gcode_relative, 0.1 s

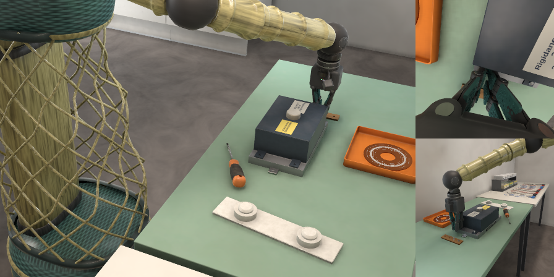R 833 111 866, 0 0 -100, -100 0 0, 8. Camera 1088 -1362 1701, -32 78 -54, 92 40 3

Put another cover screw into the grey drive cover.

G91 G1 X0.0 Y0.0 Z0.0 A0.0 B0.0 C0.0 S0.0
